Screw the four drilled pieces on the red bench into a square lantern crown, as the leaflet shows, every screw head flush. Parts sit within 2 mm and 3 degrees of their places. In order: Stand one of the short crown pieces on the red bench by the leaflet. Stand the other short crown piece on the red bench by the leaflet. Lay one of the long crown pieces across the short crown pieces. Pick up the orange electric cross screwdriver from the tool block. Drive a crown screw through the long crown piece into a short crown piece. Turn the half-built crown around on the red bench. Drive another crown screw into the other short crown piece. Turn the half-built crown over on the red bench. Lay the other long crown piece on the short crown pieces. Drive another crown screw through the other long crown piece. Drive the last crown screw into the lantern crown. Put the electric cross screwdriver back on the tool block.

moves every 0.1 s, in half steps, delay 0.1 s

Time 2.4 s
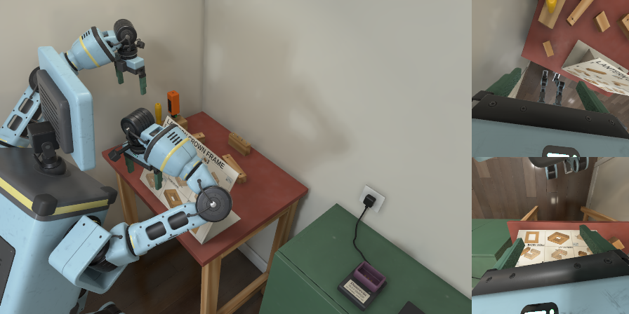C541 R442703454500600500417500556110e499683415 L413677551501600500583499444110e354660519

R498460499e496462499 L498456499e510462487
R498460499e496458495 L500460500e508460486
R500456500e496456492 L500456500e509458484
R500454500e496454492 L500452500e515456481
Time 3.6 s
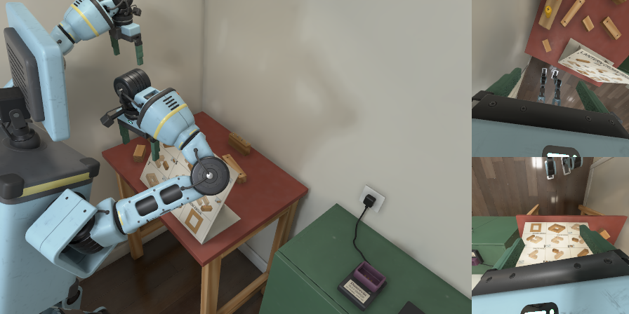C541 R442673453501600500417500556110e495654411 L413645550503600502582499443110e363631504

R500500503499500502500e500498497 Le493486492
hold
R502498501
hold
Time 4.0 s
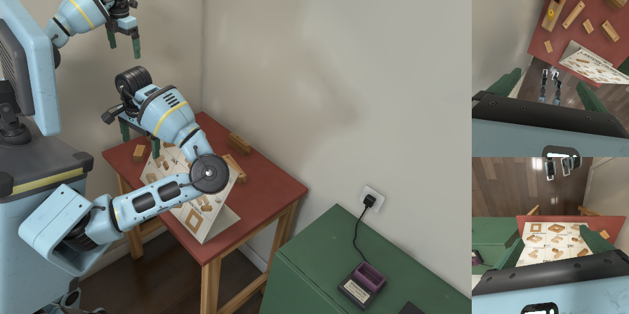C541 R442673454500600499417500556110e495654410 L412642549503600503583499444110e363629504

hold
E503506
E513526
E527558
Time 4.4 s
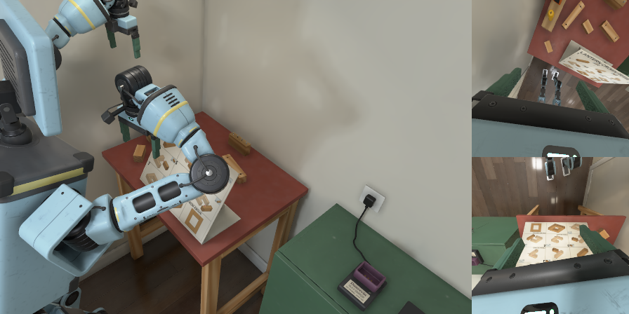C541 R442673454500600499417500556110e495654410 L412641549503600503583499444110e363629504

E542591
E553613
E556619
E550606
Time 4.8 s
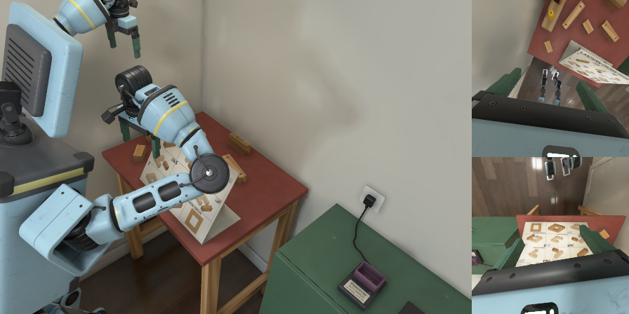C541 R442673454500600500417500556110e495654410 L412641549503600503583499444110e363629504

E535576
hold
hold
hold
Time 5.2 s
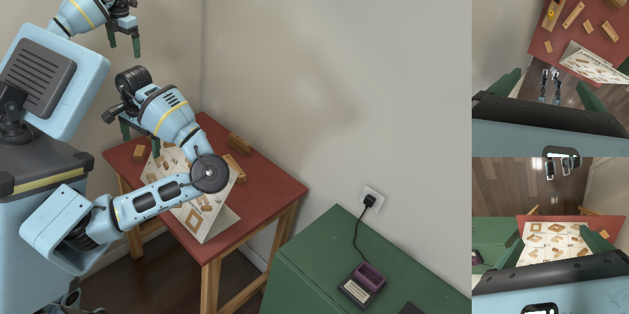C541 R442673454500600500417500556110e495654410 L412641549503600503583499444110e363629504

hold
hold
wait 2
R493514519503496498460e497494507
R487528542507492496460e492488513
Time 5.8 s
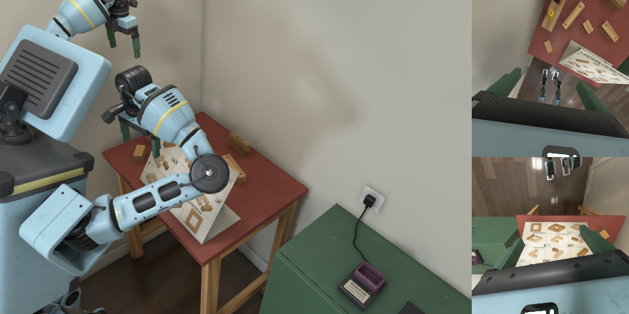C541 R442673454500600500417500556110e495654410 L412641549503600503583499444110e363629504

R480542564510488493461e484478520
R476550580512486492500e479470526 L498500501
R475554589514484493500e477486542
R472552593514484493500e478506558
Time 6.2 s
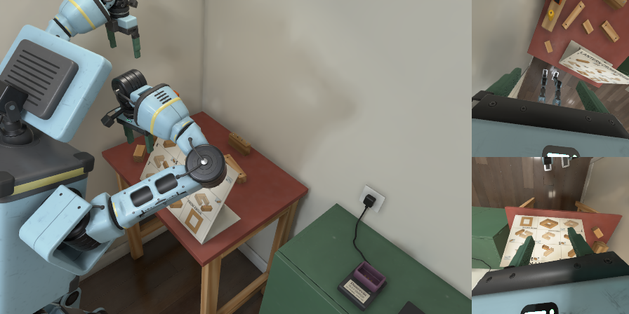C541 R437683469505600507412501548064e490649417 L412642549503600503583499444110e363629504

R472552593514484493500
R472552593516484495500
R471552594516484495500
R471552594516484495500
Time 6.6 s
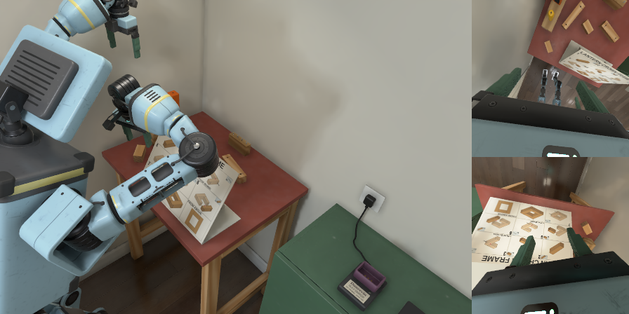C541 R432692486508598516408501539064e486652427 L412641549503600503583499444110e363629504

R471554591514486496500
R473558590514486496500
R474562587515486497500
R474566584515486497500e470534541
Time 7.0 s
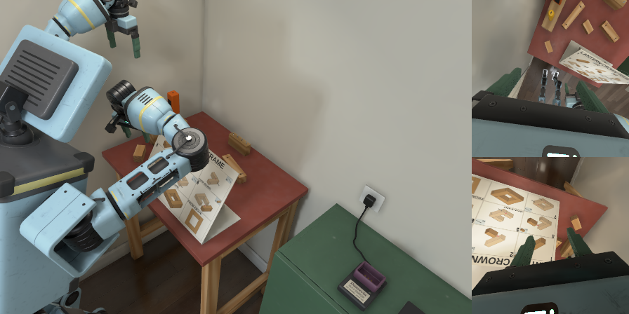C541 R425706507509596528404501527064e478661442 L412641549503600503583499444110e363629504

R475568581513486498500
R475570579513488498500
R476578573513488498500
R479580569513488498500
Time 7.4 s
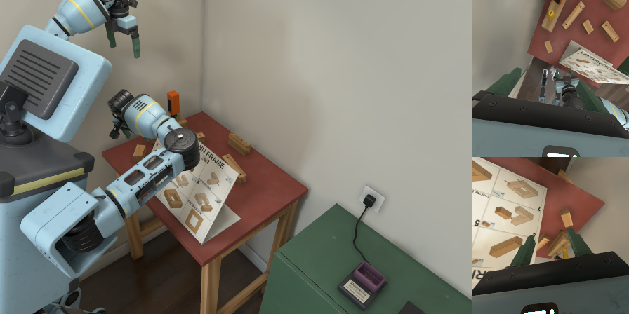C541 R420721524507593537402500518064e471670451 L412641549503600503583499444110e362629504

R481584565513488498500
R480586561512488499500
R480588557512490499500
R484584552509490499500
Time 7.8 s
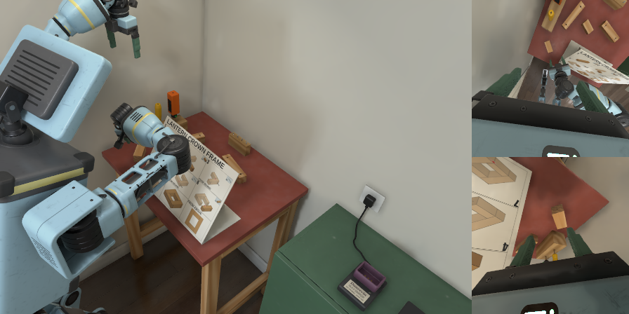C541 R416736536505590544400500510064e465678455 L412641549503600503583499444110e362629504

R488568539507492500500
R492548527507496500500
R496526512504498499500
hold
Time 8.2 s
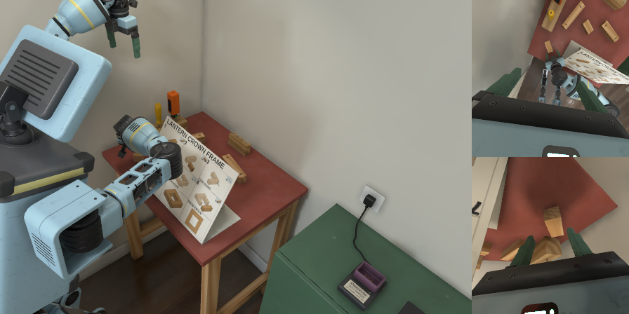C541 R413752545503587550400501504064e458688459 L412641549503600503583499444110e362629504

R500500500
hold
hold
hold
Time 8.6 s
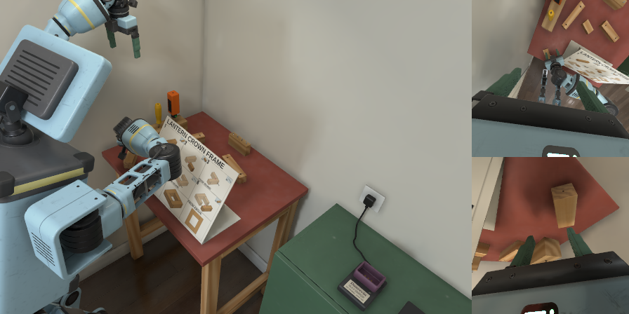C541 R413752546502587550400501504064e459688458 L412641549503600503583499444110e362629504

hold
R488502486
R477502472
R467504457500502500500
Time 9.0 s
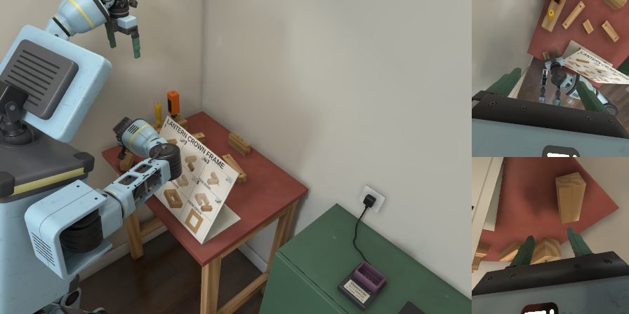C541 R412752545502587550400501504064e459688458 L412641549503600503583499444110e362629504

R462506451
R467506457498502501500
R476504471
R486502486
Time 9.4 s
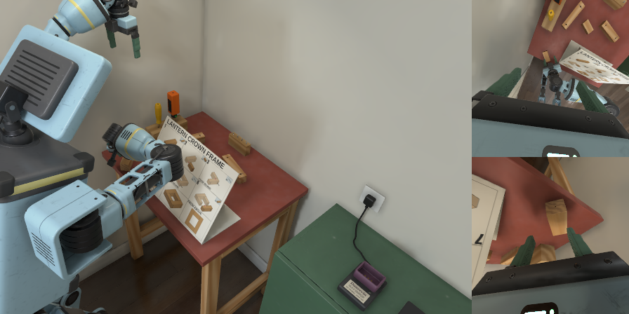C541 R404753534503587550400500505064e460688458 L412641549503600503583499444110e362629504

hold
hold
hold
R494516499
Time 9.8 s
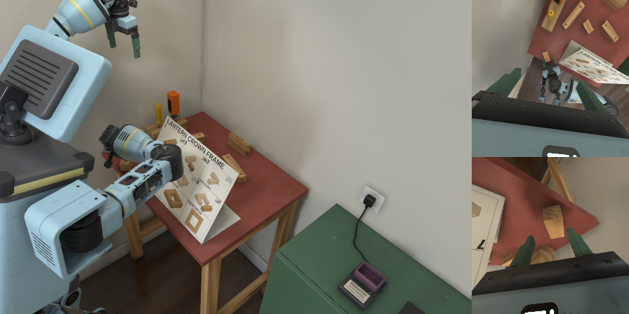C541 R403753533503587550400500505064e460689458 L412641549503600503583499444110e362629504

R488534501500502500500
R489550512
R497554524
R500546522
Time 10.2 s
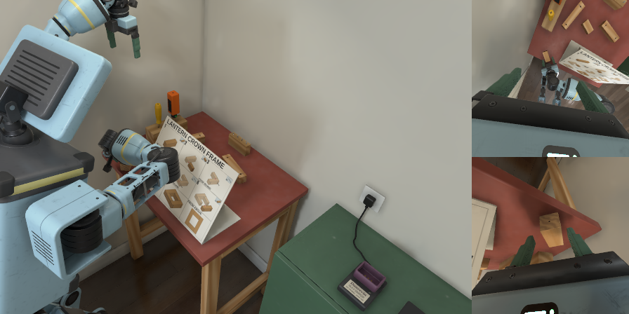C541 R401761535503587549400500506064e457692459 L412641549503600503583499444110e362629504

R501528516
R501512509
hold
hold
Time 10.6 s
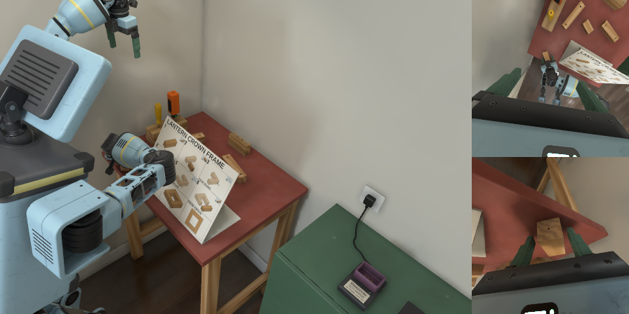C541 R401766538503587549400500506064e454696460 L412641549503600503583499444110e362629504

R500500500500500500460
R500500500500500500460
R500500500500500500460
R500500500500500500460
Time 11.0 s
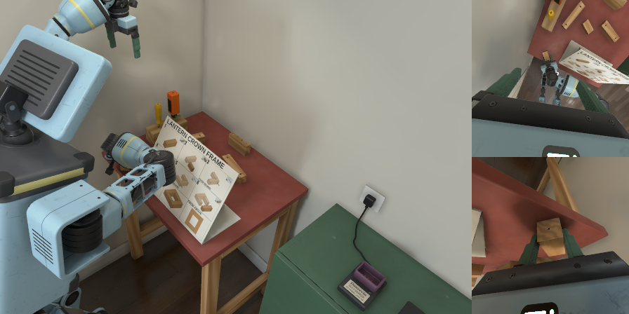C541 R401766538503587550400500506038e453696460 L412641549503600503583499444110e362629504

R500500500500500500490
R500500500500500500490
R500500500500500500490
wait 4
R502476499
R503448498
R511420495500502500500
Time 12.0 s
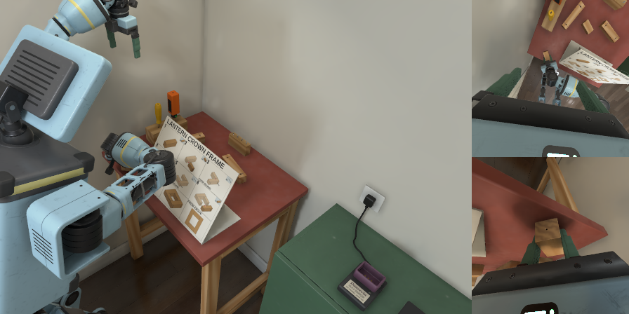C541 R401763538503587550400500506037e455693460 L412641549503600503583499444110e362629504

R521404488500506500500
R531396485500508500500
R532396483498506501500
R534396482498508501500
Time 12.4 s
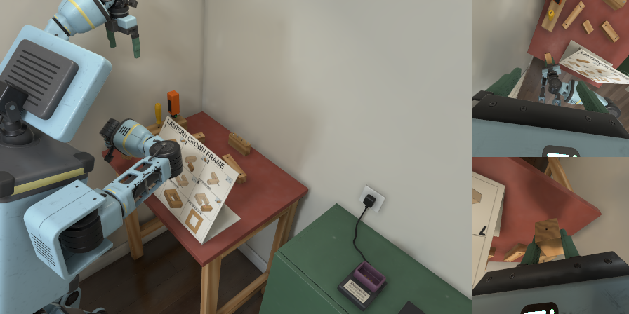C541 R406743535505587550401500510037e462681457 L412641549503600503583499444110e362629504

R536394481500508500500
R536396481500508500500
R534396482500508500500
R534396482500508500500
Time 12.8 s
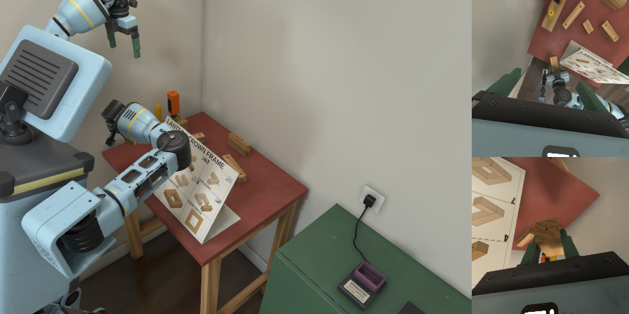C541 R413723532507587549401500515037e467671453 L412641549503600503583499444110e362629504

R534396482499508498500
R534398482499508498500
R532404483500508500500
R527422487
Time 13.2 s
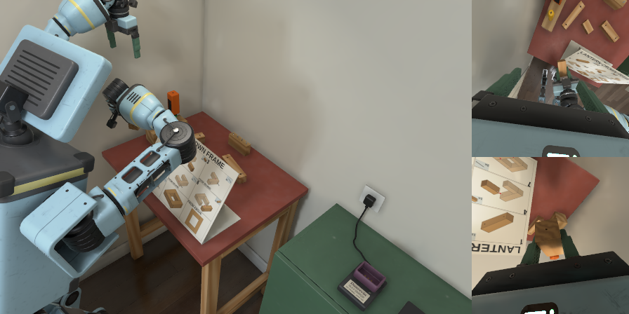C541 R421698528511587549402500521037e471657447 L412641549503600503583499444110e362629504

R519446492500504500500
R509472496
hold
hold
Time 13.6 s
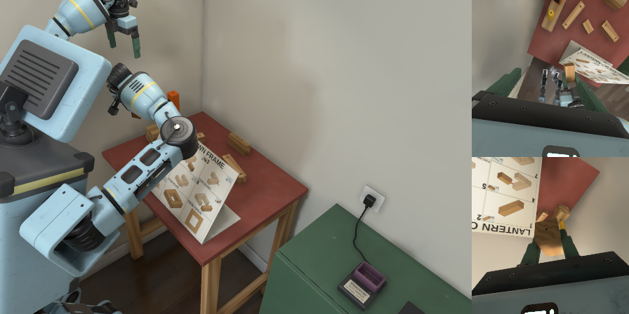C541 R425688526512587548403500524037e472654445 L412641549503600503583499444110e362629504

hold
B501500499
B507497496
B517491488
B530485480
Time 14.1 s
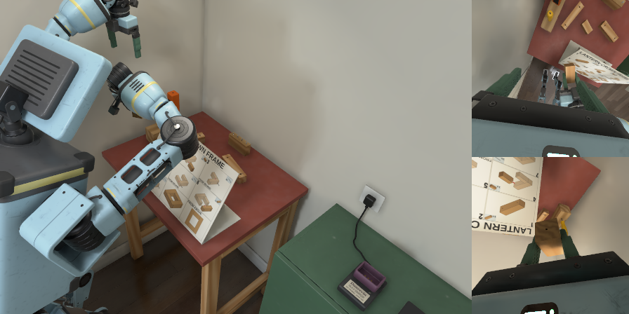C541 R426688526513587548403501525037e473654445 L413641549504600503582499443110e364629504

B541479472
B549475467
B554473464
B555472463
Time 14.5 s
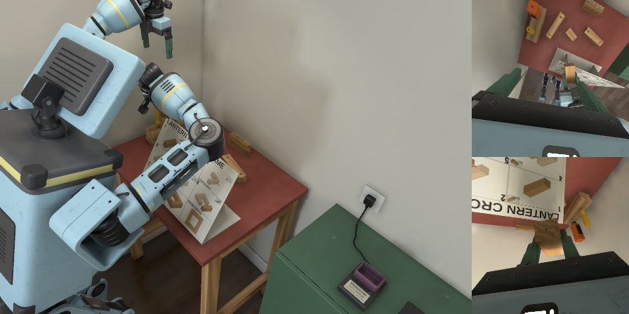C541 R455689530517587547406500533037e491654445 L444642554503600503577499436110e387629512

B553473464
B547476467
B539480473
B529486480
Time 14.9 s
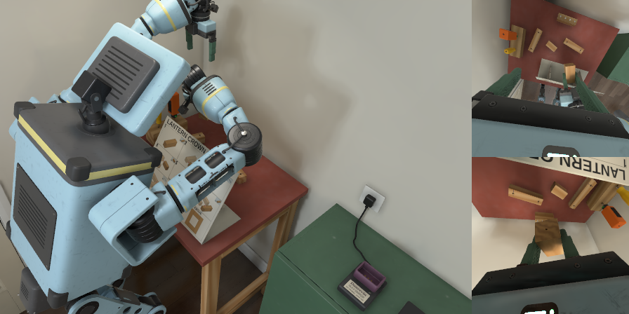C541 R492689531521587545410500543037e521654442 L485642556503600502569499428110e426629522

B517492488
hold
hold
hold
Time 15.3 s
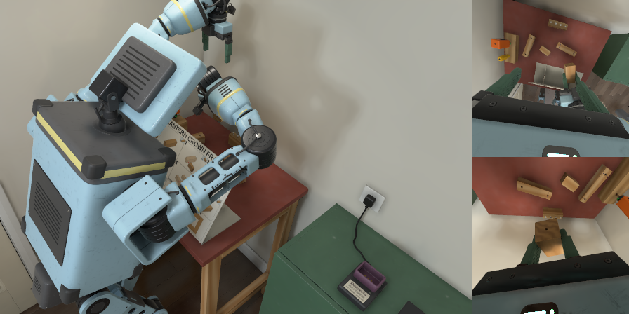C541 R499689531522587544411500545037e526654441 L491642556503600502568499426110e433629523

hold
hold
hold
hold
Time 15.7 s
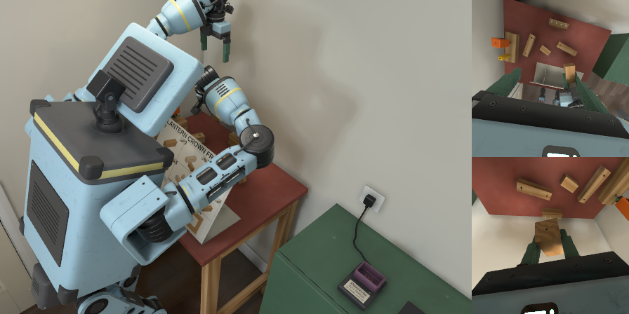C541 R498689530523587544411500545037e525654441 L491642556504600502568499426110e432629523

hold
hold
hold
R504508496494506503500
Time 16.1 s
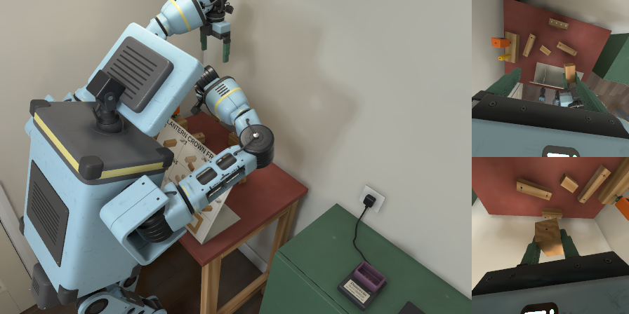C541 R498688530523587544411500545037e525654441 L490641556504600502568499426110e432629523

R508516488492514506500
R511524483488520510500
R514528480483526512500
R515532478481528515500
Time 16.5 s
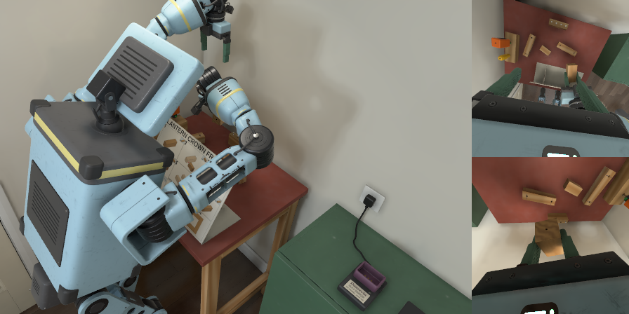C541 R500693527522592533418499557037e525655442 L490641556504600502568499426110e432629523

R515534478481528515500
R515536476482528516500
R515536476482530516500
R515536476484530517500
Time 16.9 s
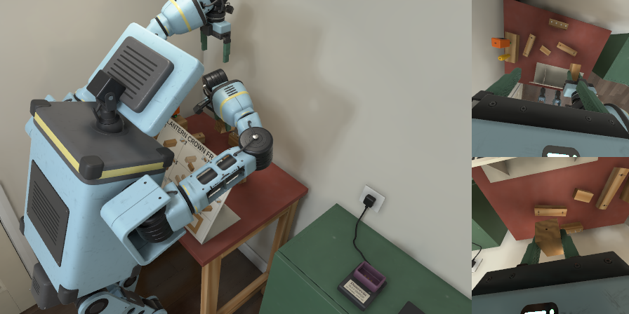C541 R503700523517597518430499572037e525657443 L490641556504600502568499426110e432629523

R514534477486528517500
R515534476488528519500
R515536476488528519500
R515536478489528520500
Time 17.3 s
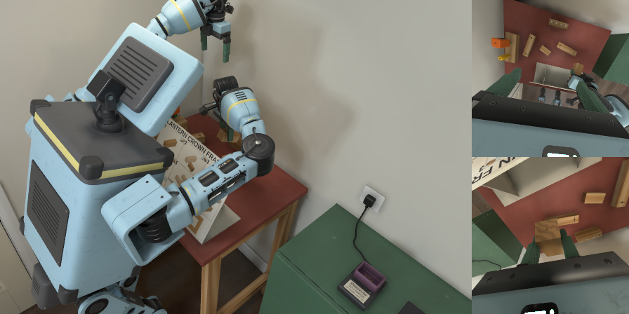C541 R506707518506600505447499585037e527662442 L490641556504600502568499426110e432629523

R515536478489530523500
R514536477491530521500
R514536477491528521500
R512536478494528521500
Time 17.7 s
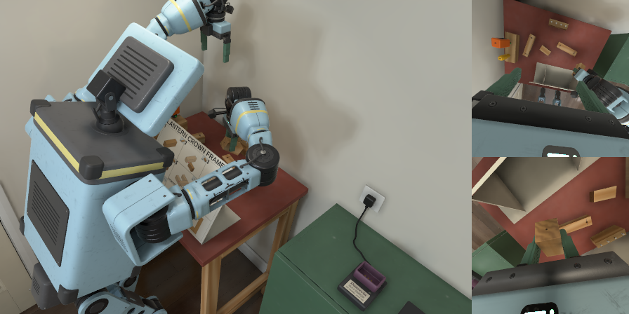C541 R509716512489599496470500595037e531671439 L491641556504600502568499426110e432629523

R514536480495528523500
R514536480496528524500
R515538481496528524500
R515536481498530523500
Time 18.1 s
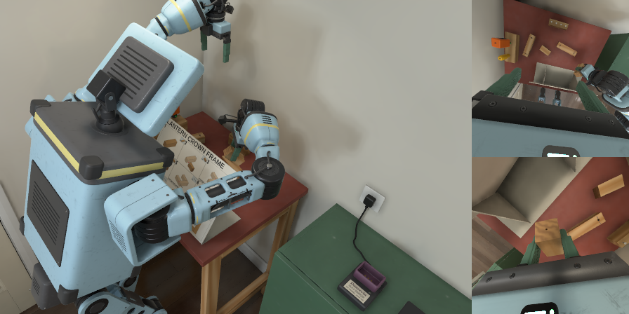C541 R512723508473596497488500599037e534676434 L490641556504600502568499426110e432629523

R515534481501530523500
R514534483502528524500
R514536483502528524500
R515534484503528523500
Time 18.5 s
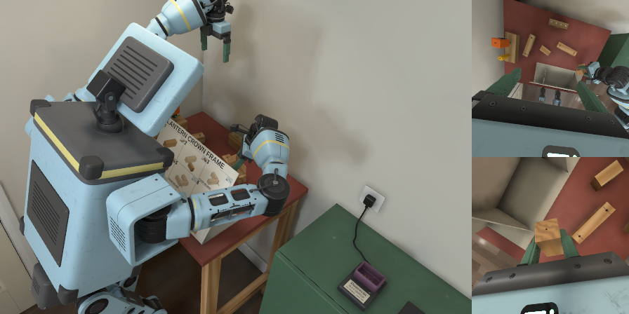C541 R515732504455589506513500599037e539687423 L491641556504600502568499426110e432629523

R515532484506528522500
R515532484506528522500
R517532485506528522500
R515532487509528522500
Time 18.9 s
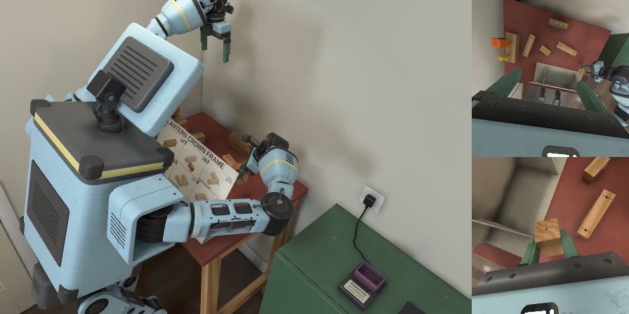C541 R518738501445581519531499595037e541693415 L491641556504600502568499426110e432629523

R515530487509530522500
R517530488510530521500e501528446
R517528488512528519500
R517528488513528521500
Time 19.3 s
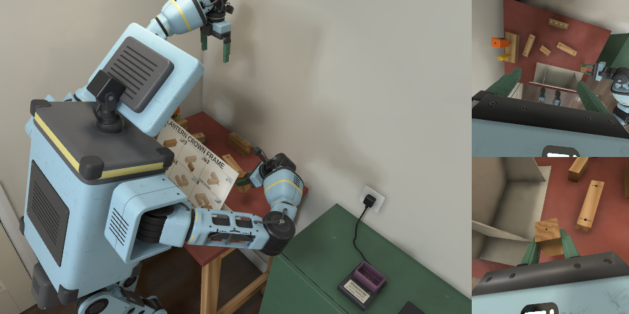C541 R522745498438568539553499585037e541702401 L491641556504600502568499426110e432629523

R515528490515528519500
R517526491515528519500
R517522491515526517500
R514518491510522512500
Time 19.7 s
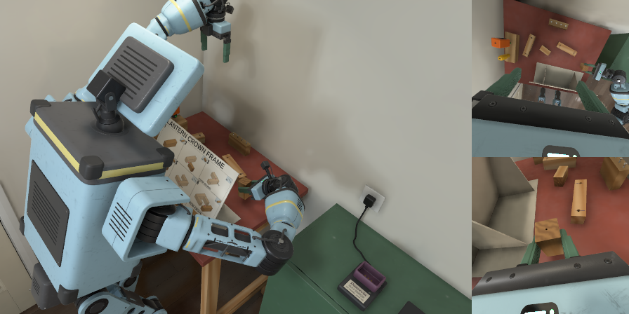C541 R525750496439556556568500574037e539707393 L491641556504600502568499426110e432629523

R510514493509516508500
R506506497504508504500
hold
hold
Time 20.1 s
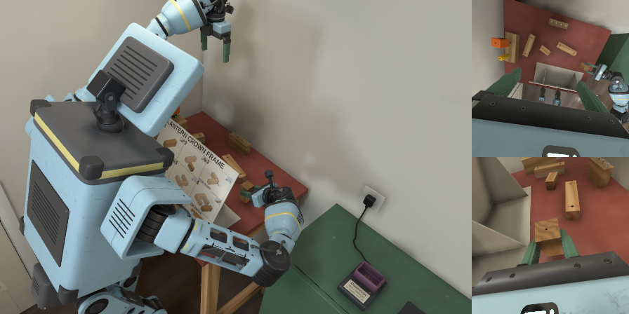C541 R527752495442550565575500567037e538711386 L491641556504600502568499426110e432629523

hold
hold
R499500501
hold
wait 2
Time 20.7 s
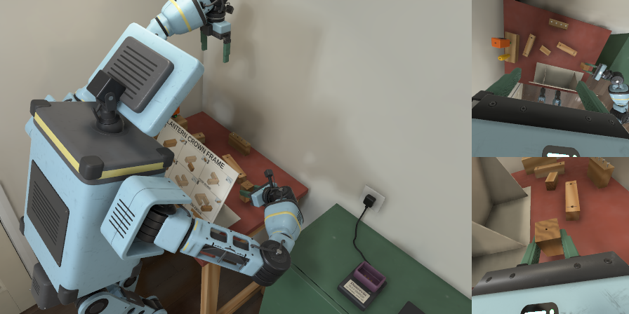C541 R527752496442550564575500567037e538711387 L490641556504600502568499426110e432629523

R497516497
R497530497
R497532497499498501500
R500522500
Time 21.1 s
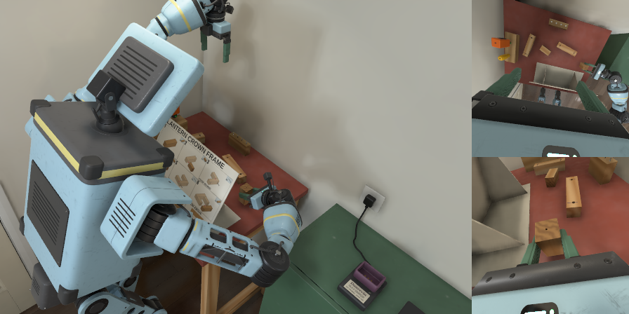C541 R526757495441550564574501567037e537713387 L491641556504600502568499426110e432629523

R500512500
hold
hold
hold
R500502500500500500527
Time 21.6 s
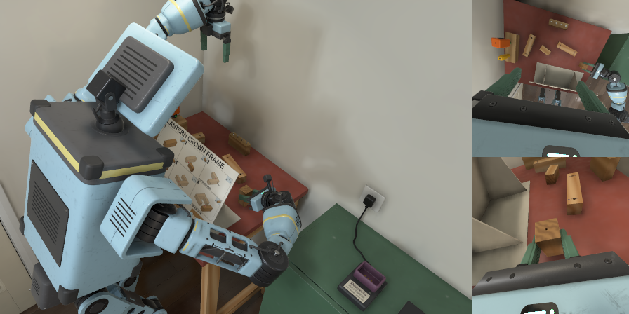C541 R526759495441550564574501567037e536714388 L490641556504600502568499426110e432629523

hold
hold
R500498500
hold
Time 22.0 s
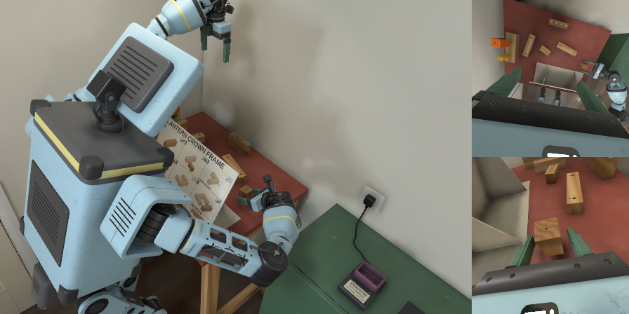C541 R526759495441550564574501567064e536714388 L491641556504600502568499426110e432629523

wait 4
R501500499
hold
hold
hold
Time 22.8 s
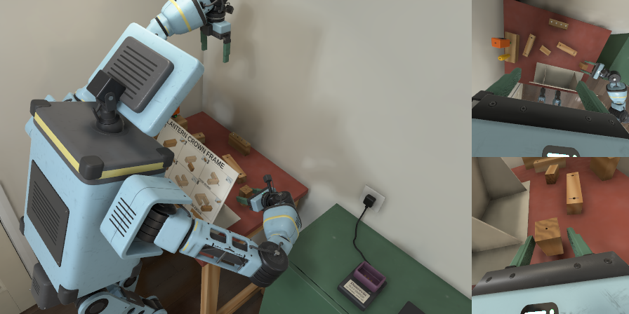C541 R526759495441550564574501567064e536714388 L490641556504600502568499426110e432629523

L500514503500494500460
L499528501501490499460
L497534500501488499460e444460516
L499548499503484497500e448474525
